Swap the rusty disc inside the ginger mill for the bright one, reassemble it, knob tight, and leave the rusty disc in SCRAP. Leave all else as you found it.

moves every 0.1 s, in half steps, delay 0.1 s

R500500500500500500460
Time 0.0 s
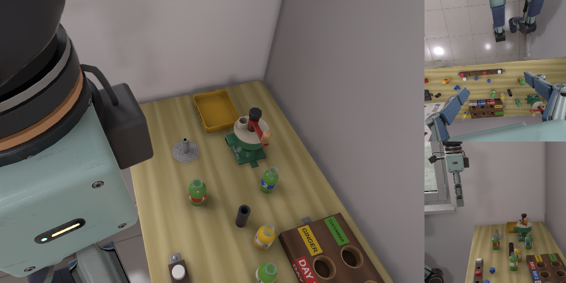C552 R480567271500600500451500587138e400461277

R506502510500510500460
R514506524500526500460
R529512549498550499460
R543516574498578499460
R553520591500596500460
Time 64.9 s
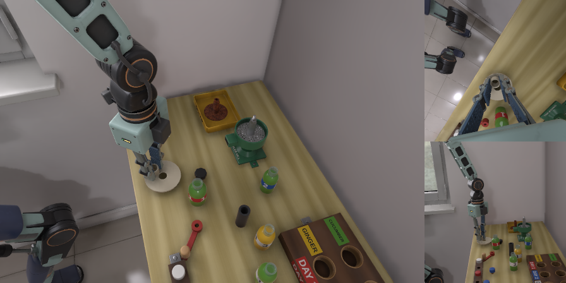C552 R471631333500600500538500592022e439486306

R500400500
R503384502
R511382504
R538398515499502502500
R563422530
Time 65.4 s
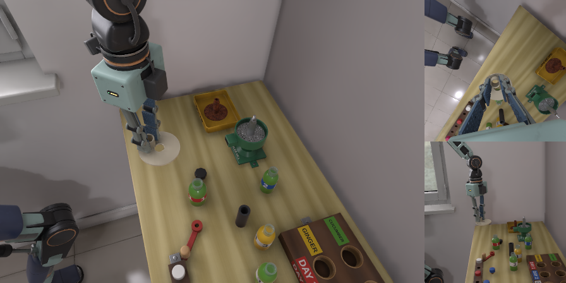C552 R473603334500600500538500592022e424472298

R591456542e544528507
R607486546
R617500550501502498500
R613502552
R611500551
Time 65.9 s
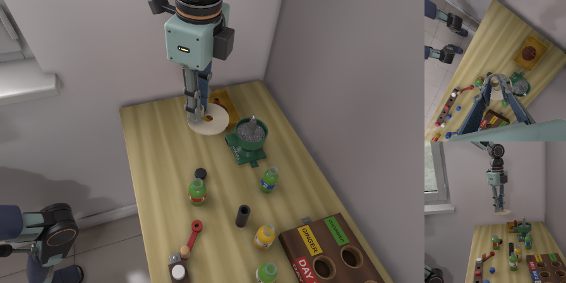C552 R496595344499600499539501592022e435481301

R606502548
R585508538
R558514524
R530520513
R511528504
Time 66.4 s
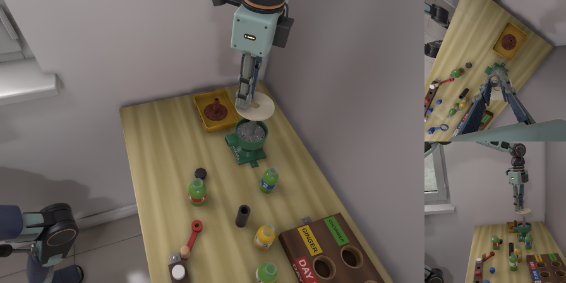C552 R521597356499600500540500592022e450501310

R502522501
hold
R498498499500502500500
R500498500
R500500500
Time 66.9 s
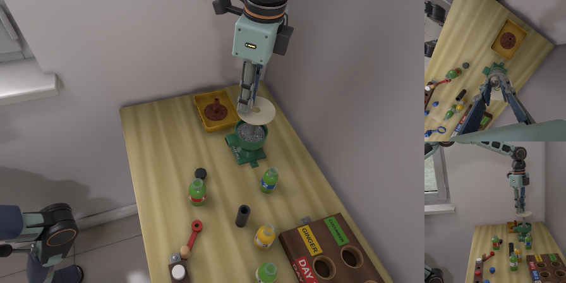C552 R522600356500600500540500592022e451503311

hold
hold
hold
R500508500500494500500
R500520500500488500500
R501530498
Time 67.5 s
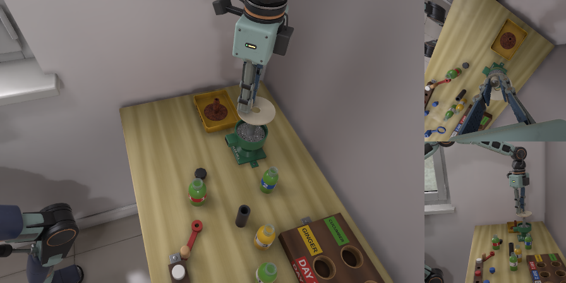C552 R522601356500600500539500592022e451503311

R501536498
R500540500
R500542500
R500536500
R500528500
